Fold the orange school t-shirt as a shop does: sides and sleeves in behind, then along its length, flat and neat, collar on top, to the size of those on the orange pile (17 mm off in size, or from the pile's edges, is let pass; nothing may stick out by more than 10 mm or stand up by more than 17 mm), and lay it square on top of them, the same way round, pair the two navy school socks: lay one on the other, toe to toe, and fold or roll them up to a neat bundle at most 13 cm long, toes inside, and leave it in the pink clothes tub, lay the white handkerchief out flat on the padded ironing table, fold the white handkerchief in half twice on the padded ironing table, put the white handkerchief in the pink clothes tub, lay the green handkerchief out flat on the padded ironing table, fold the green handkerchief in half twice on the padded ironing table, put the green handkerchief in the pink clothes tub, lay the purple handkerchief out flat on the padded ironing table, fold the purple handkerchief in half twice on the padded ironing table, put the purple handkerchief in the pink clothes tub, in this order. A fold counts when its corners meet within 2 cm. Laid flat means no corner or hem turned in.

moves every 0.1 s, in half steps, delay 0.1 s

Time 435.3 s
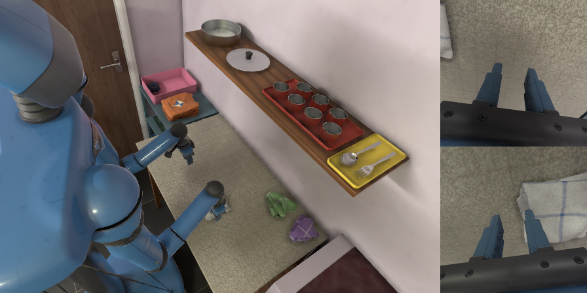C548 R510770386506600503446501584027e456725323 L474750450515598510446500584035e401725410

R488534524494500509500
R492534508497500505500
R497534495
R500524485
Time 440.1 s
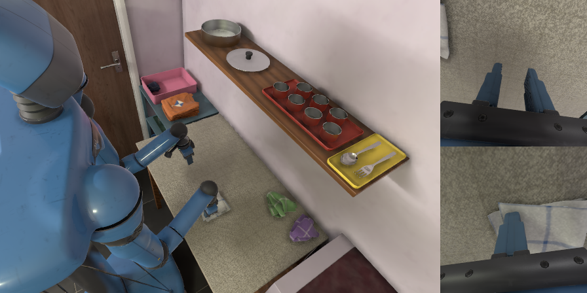C548 R501782391500600500446501584000e456725325 L474750450515598510446500584035e401725410

R505468497500500498517
R518452480503500495500
R532442463507500489535
R538438456507500487500
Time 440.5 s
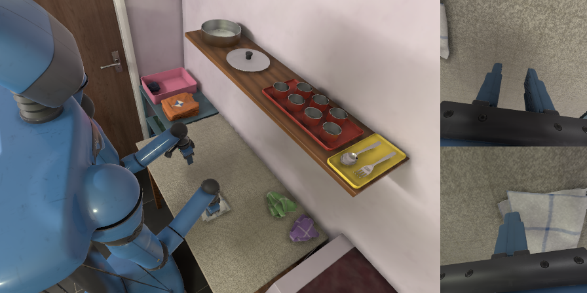C548 R505773388503600502446500584000e456725324 L474750450515598510446500584035e401725410

R536444457507500487500
R523466475
hold
hold
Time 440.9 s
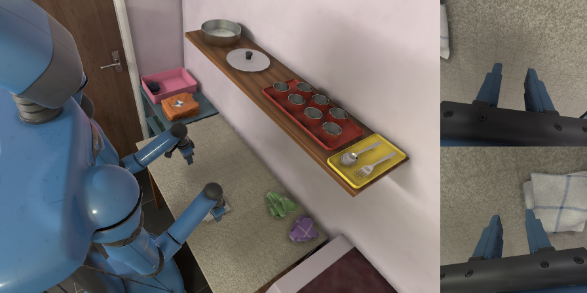C548 R511764381510599506446500584035e453725320 L474750449515598510446500584035e401725410

hold
R497508503509500506494 L523514473488502497494
R493516504517498515488 L545528443479502495488
R491520504518498517500 L554534435475502494500
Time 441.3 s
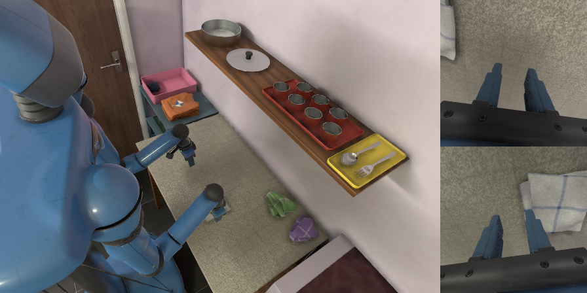C548 R510765382506599510446495584035e453725320 L478752446516599504447506584035e402725411

R493520504518500517482 L555532436475502492482
R490520506518498519500 L555532438475502492500
R490518506518498517487 L553532437475502492495
R490518506516498517500 L553530437473502491500
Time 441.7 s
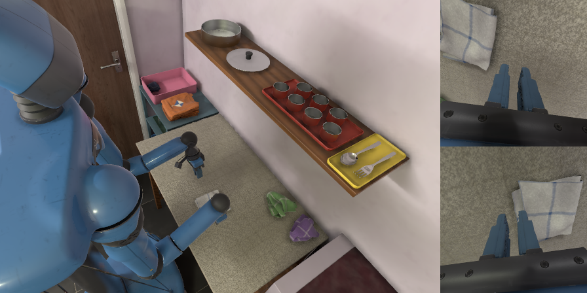C548 R508770383492597524447476581012e453726318 L490760431521597485449524582012e405724411

R492518506518498517497 L554530435473502491496
R493518504518500517500 L554532435475502492500
R491518504518500519493 L555530438475502492494
R492518506518498519500 L555530438473502491500
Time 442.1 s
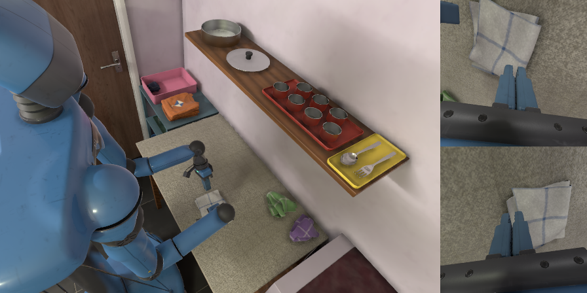C548 R506774384480591537451458576000e453726317 L502767417526591467452542577000e410723412

R493516504517498515500 L550528440475502492500
R493518504510500509500 L534526457
R495522505 L519524472495500497500
R497522503 L512524478
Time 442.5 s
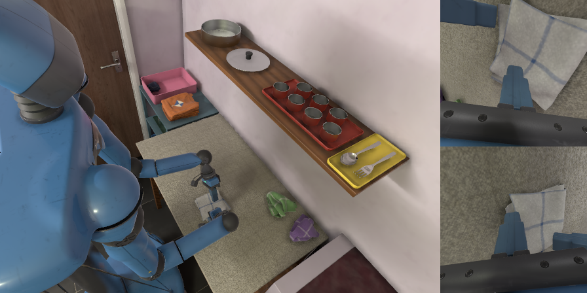C548 R505778386471584545455446571000e454726317 L511773406529584455454554571000e417722412

R497520503 L509522482
R498512501 L505520489
L503520495
L503520497
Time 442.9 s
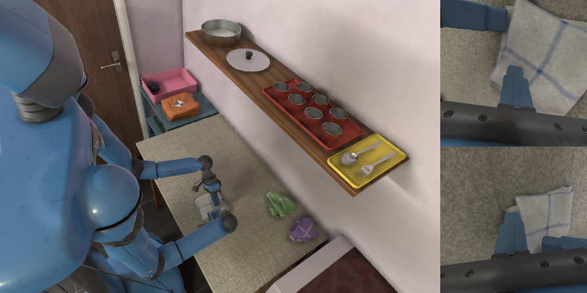C548 R504782386471584545455446571000e454725317 L513779403529584454455555570000e418721412

L503518497
L506510500
L508502500
L512502501
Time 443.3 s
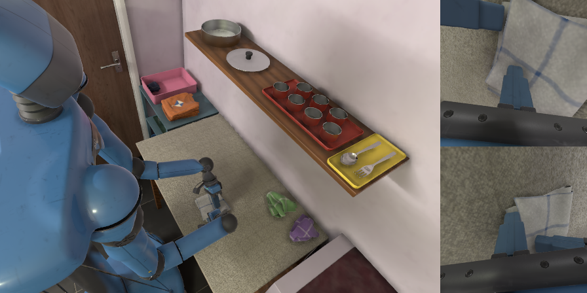C548 R504782386471584545455446571000e454725317 L514781402530584454455555570000e419721412

L514502501
L514502501
L512502501
L512502503
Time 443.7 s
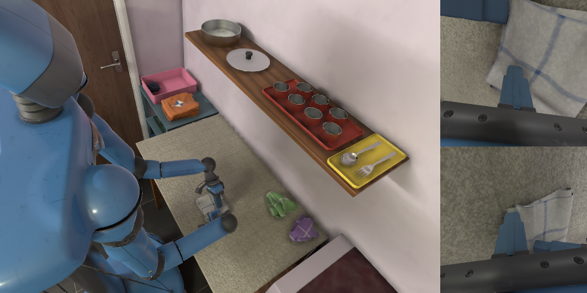C548 R504782386471584545455446571000e454725317 L517781403529584454455555570000e422720412

L512500503
L507488506
L498474510
L493468511
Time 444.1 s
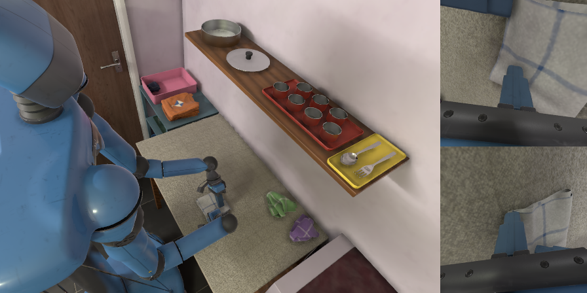C548 R504782386471584545455446571000e454726317 L518779404529584454455555570000e424719413

L492470508
L494480507
hold
hold
